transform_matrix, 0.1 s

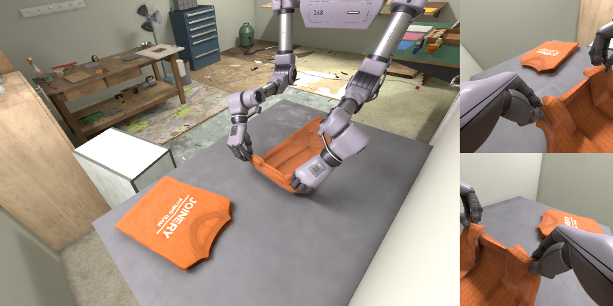R 519 -132 105, -3 43 -90, 100 1 -3, 1, tips 15 37 126, 21 53 126, 5 53 127, -11 48 122, -28 48 109. L 560 77 107, -16 -32 -93, -91 41 2, 1, tips 15 -38 125, 21 -54 127, 5 -54 127, -11 -48 122, -28 -48 110. Base. Camera 1092 229 696, -60 -48 -64, -56 83 -10
right matrix: -0.002 1.000 -0.029 0.519 0.903 0.014 0.430 -0.132 0.430 -0.025 -0.902 0.105; gripper: 0.001; thumb: 0.015 0.037 0.126; index: 0.021 0.053 0.126; middle: 0.005 0.053 0.127; ring: -0.011 0.048 0.122; little: -0.028 0.048 0.109
left matrix: -0.372 -0.914 -0.164 0.560 -0.857 0.406 -0.317 0.077 0.356 0.022 -0.934 0.107; gripper: 0.001; thumb: 0.015 -0.038 0.125; index: 0.021 -0.054 0.127; middle: 0.005 -0.054 0.127; ring: -0.011 -0.048 0.122; little: -0.028 -0.048 0.110
base: 0.000 0.000 0.000

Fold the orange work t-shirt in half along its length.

right matrix: -0.012 1.000 -0.028 0.506 0.882 0.024 0.471 -0.129 0.472 -0.019 -0.881 0.126; gripper: 0.000; thumb: 0.023 0.087 0.095; index: 0.019 0.023 0.111; middle: 0.005 0.037 0.118; ring: -0.010 0.048 0.122
left matrix: -0.376 -0.910 -0.175 0.546 -0.843 0.414 -0.343 0.080 0.385 0.019 -0.923 0.129; gripper: 0.000; thumb: 0.022 -0.086 0.095; index: 0.019 -0.025 0.111; middle: 0.005 -0.036 0.118; ring: -0.011 -0.047 0.121; little: -0.028 -0.049 0.109
